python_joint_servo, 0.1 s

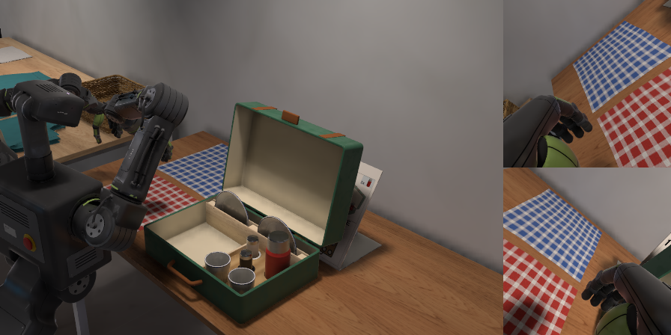R joints 143 4 -115 104 103 -70 101, 419 41 199, -1 0 -100, 99 -17 -1, 50, tips 15 14 124, 21 79 125, 4 79 126, -13 80 122, -28 82 109. L joints 124 69 -99 118 87 -77 42, 444 269 201, 0 1 -100, -99 17 0, 54, tips 15 -12 125, 21 -80 126, 4 -81 126, -13 -80 121, -27 -83 109. Torso joints 287. Base. Camera -696 -1196 1021, 71 54 -46, 61 -79 1
right.servo_j([2.500, 0.070, -2.001, 1.812, 1.796, -1.217, 1.761])
right.gripper.move(0.050)
right.move_thumb(0.015, 0.014, 0.124)
right.move_index(0.021, 0.079, 0.125)
right.move_middle(0.004, 0.079, 0.126)
right.move_ring(-0.013, 0.080, 0.122)
right.move_little(-0.028, 0.082, 0.109)
left.servo_j([2.167, 1.197, -1.721, 2.065, 1.527, -1.340, 0.727])
left.gripper.move(0.054)
left.move_thumb(0.015, -0.012, 0.125)
left.move_index(0.021, -0.080, 0.126)
left.move_middle(0.004, -0.081, 0.126)
left.move_ring(-0.013, -0.080, 0.121)
left.move_little(-0.027, -0.083, 0.109)
torso.move(0.287)
base.move(0.000, 0.000, 0.000)

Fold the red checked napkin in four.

right.servo_j([2.410, 0.051, -2.037, 1.906, 1.654, -1.175, 1.924])
right.move_ring(-0.013, 0.080, 0.121)
left.servo_j([2.067, 1.221, -1.786, 2.130, 1.395, -1.226, 0.790])
left.gripper.move(0.048)
left.move_thumb(0.015, -0.017, 0.124)
left.move_index(0.021, -0.077, 0.125)
left.move_middle(0.004, -0.078, 0.125)
left.move_little(-0.027, -0.082, 0.109)
